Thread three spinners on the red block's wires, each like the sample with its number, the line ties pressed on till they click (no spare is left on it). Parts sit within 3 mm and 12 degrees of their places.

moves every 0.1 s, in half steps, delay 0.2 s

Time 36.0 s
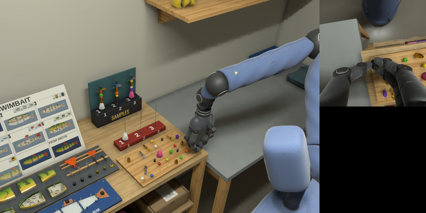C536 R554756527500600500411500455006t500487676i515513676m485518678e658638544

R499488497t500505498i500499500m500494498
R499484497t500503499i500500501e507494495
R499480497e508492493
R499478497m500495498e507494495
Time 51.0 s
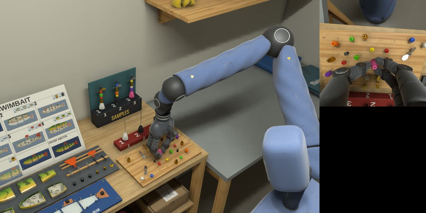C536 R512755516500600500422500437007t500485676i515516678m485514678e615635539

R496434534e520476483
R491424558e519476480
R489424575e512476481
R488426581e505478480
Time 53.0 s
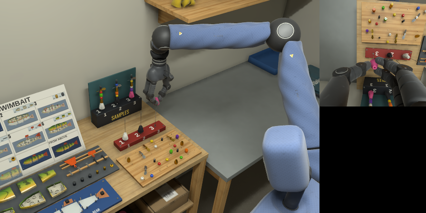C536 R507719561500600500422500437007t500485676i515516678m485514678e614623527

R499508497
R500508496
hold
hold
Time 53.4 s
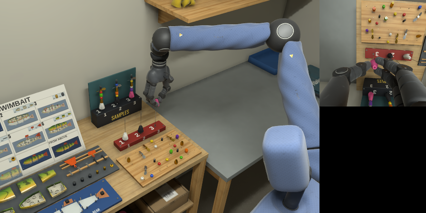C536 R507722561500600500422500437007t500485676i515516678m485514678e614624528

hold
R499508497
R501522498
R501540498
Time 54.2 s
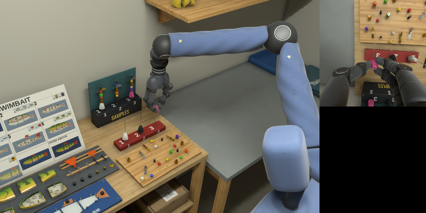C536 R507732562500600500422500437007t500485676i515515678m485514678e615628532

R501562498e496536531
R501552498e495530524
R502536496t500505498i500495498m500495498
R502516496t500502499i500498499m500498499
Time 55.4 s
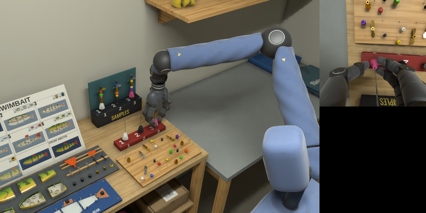C536 R507749562500600500422500437020t500478676i515521678m485521678e614636540

Rm500499500
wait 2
R499486497
R500472496
R501450494
R504436493
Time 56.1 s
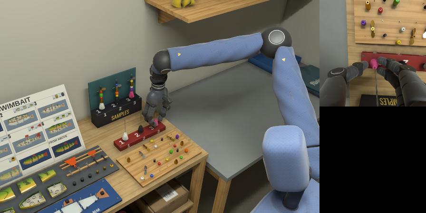C536 R507748562500600500422500437024t500476676i515522678m485523678e614636539

R512440481
R519458467e519476485
R507482454
R487504442500496500500
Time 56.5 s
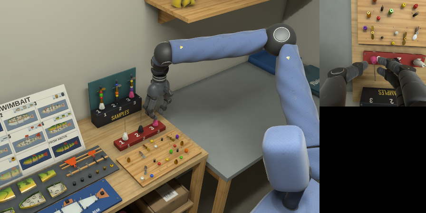C536 R508737560500600500422500437024t500476676i515522678m485523678e617631536

R460524433500486500500
R442530428500476500500e443510489
R436530428498468499500e432508484
R439526434498464499500e436508484
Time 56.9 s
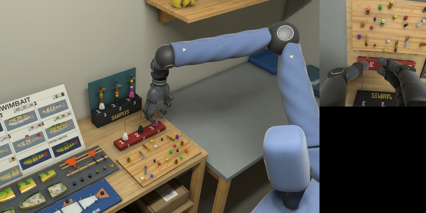C536 R506737549499600500425500434024t500476676i515522678m485523678e615630534

R455520451500468500500
R471514468499476502500
R487506485499486502500
R496500494
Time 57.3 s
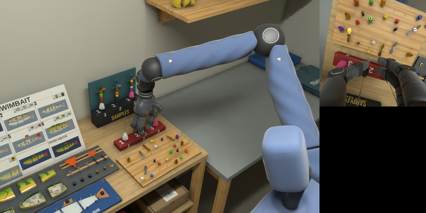C536 R494744536501600500443501418024t500476676i515522678m485523678e602630530

hold
hold
Rt500499500
Rt500490504i500510503m500510503
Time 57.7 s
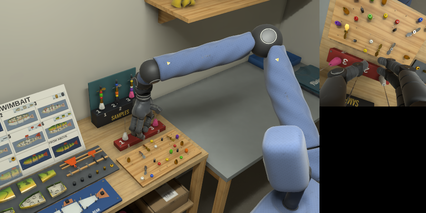C536 R492745534500600500448500414024t500476676i515522678m485523678e601630530

Rt500470507i500532506m500528505
Rt500451505i500548504m500551504
Rt500448498i500556497m500552499
Rt500462494m500536496
Rt500479494i500522494m500522494
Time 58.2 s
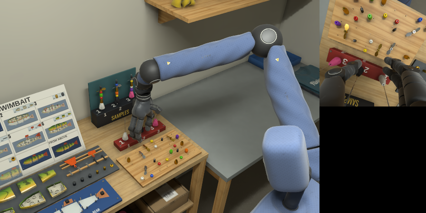C536 R492745534500600500448500415079t500448684i515551684m485549684e601631530

Rt500489496
Rm500506498
Rt500502499i500497499m500497499
R499496497t500512500i500488500m500488500
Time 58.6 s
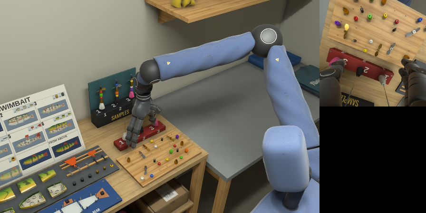C536 R492745534500600500448500415152t500410677i515589678m485588679e601631530

R499494497t500512500i500488500
R499492497t500511500i500488500m500489500
R500490496t500508500i500489500m500489500
R501488494t500506500i500489500m500489500
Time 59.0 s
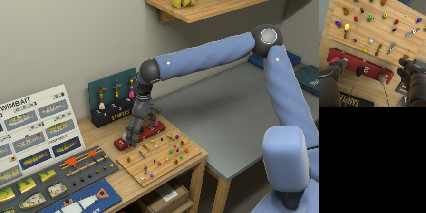C536 R492744534500600500448500415139t500418677i515580678m485579678e601630530

R499488493t500506500i500489500m500489500
R499490488t500506500i500489500m500489500
R497494483t500507500i500488500m500489500
R497496479t500508500i500488500m500489500
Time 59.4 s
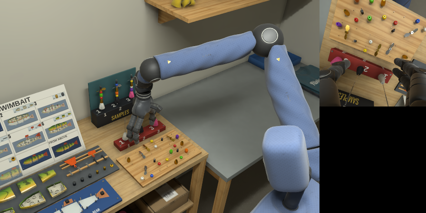C536 R492743534500600500448500415117t500427677i515566678m485566678e602630529

R499500475t500509500i500488500m500489500
R500502473t500509499i500488496m500488497
R499502470t500509499i500488490m500488492
R496502467t500509500i500487485m500488487e491498496
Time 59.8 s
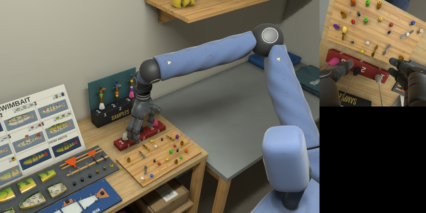C536 R492742530500600500448500414094t500436677i515552678m485553678e601629528

R496504462t500509500i500488486m500488485
R497506461t500512494i500489492m500489490
R496506462t500512489i500490496m500490494
R495508466t500512485i500490499m500491498
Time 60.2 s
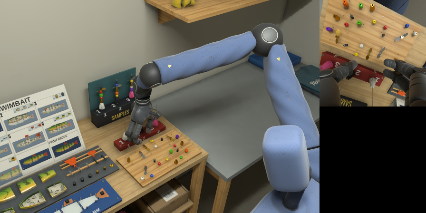C536 R491743523500600500448500415066t500447677i515535664m485536665e600628527

R491510464t500512487i500494499m500488499
R487512467t500510492i500495500m500495500
R484514470t500507497i500495500m500495500
R480516472t500505500m500497500
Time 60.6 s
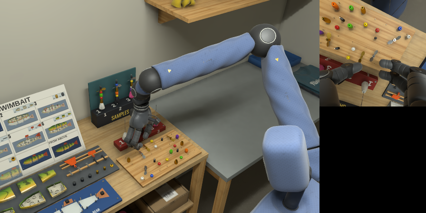C536 R490746516500600500448500415038t500464662i515524660m485524660e598629527

R477516475t500505500
R474518480t500507500e470512494
R475520483t500506500
R476518486t500505500
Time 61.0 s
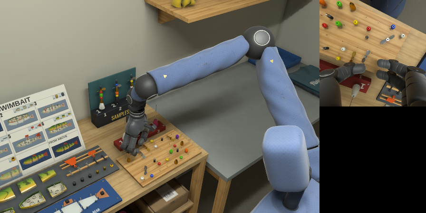C536 R486749510500600500448500415025t500472659i515519660m485519660e593632527

R478514487t500500499i500499500m500499500
R479512487t500501499i500497499m500498499
R483512489i500499500m500499500
R487510491t500503499i500498499m500499499
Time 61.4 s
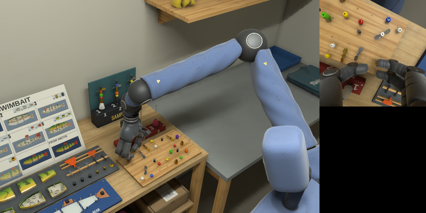C536 R481754508500600500448500415018t500478658i515519660m485518660e587634525

R490506493t500502501i500501501m500501501
R494502495
R496502496
R497500496i500501500
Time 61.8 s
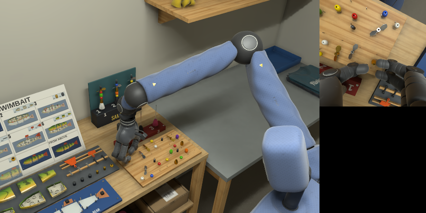C536 R478756506500600500448500415015t500480658i515517660m485517659e583636525

hold
hold
R499504497
R498510499
R498518499
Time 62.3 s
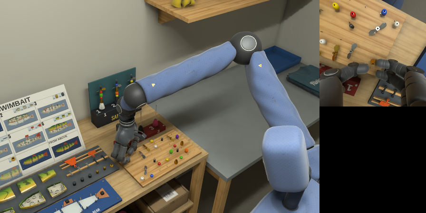C536 R477756506500600500448500415016t500480659i515518660m485518660e583636525

R499520497
R499516497
R499510497
hold
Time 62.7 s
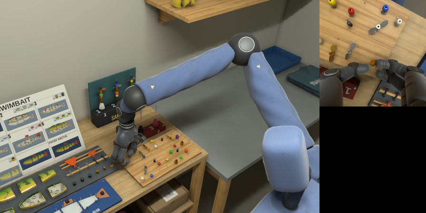C536 R477760506500600500448500415016t500480659i515518660m485518660e581638526

hold
Rt500504500i500496500m500496500
Rt500505500i500495500m500495500
Rt500505500i500495500m500495500
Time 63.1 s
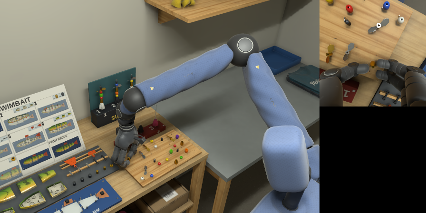C536 R477762506500600500448500415016t500480659i515518660m485518660e581639527

Rt500504500i500495500m500495500
Rt500499500i500500499m500495500
Ri500500499m500495499
Rt500501499i500498499m500500499
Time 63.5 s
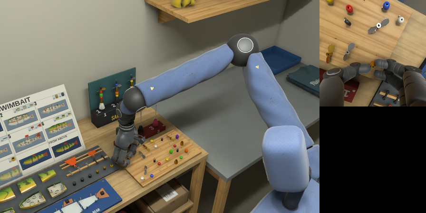C536 R477762506500600500448500415007t500484659i515515661m485513660e581639527

Rt500503498i500496499m500500499
Rt500505497i500495498m500499498
Rt500506497i500495498m500498499
Rm500498499
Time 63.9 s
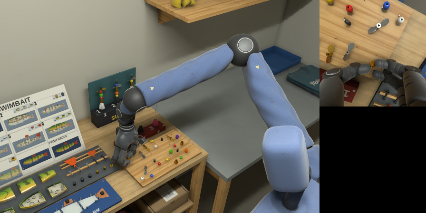C536 R477762506500600500448500415006t500484659i515514660m485510659e581639527

Rt500505498
Ri500494497
hold
hold
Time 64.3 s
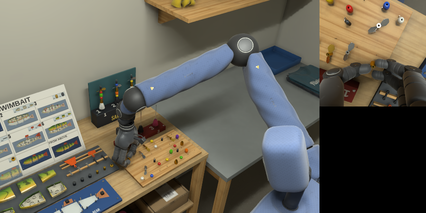C536 R477762506500600500448500415004t500485659i515515661m485508658e581639527

R501496498
R501490498
R499482497e504490493
R499472497
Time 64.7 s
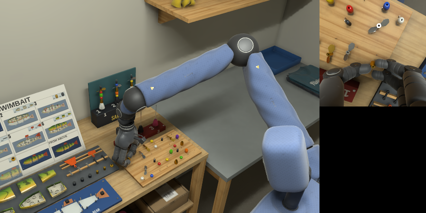C536 R477761507500600500448500415004t500485659i515515661m485508658e581639527

R498448508
R495422524
R489404539e517462470
R489400548e512460463
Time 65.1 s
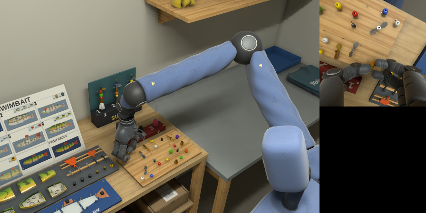C536 R477753508500600500448500415004t500485659i515515661m485508658e583636525

R488398556e505462462
R486408560e498470463
R483430570e487482469
R483456574e479496479
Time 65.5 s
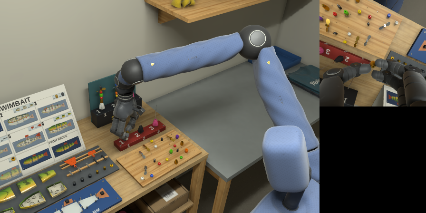C536 R475732519500600499448499414004t500485659i515515661m485508658e587627518

R487482563
R490500542
R496504518
hold
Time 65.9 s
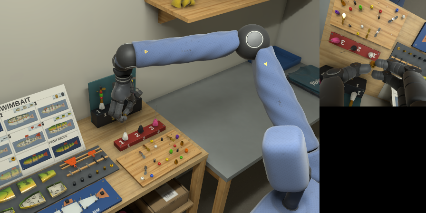C536 R471725534500600499448499415004t500485659i515515661m485508658e584625513

hold
R499498497502500501500
R498502499
R497508501
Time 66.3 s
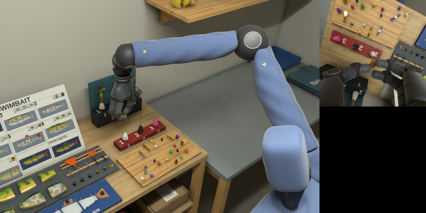C536 R471725535500600500448500414004t500485659i515515661m485508658e583625513

R498508499
R499508497
R500508496i500493497m500499500
R499508497
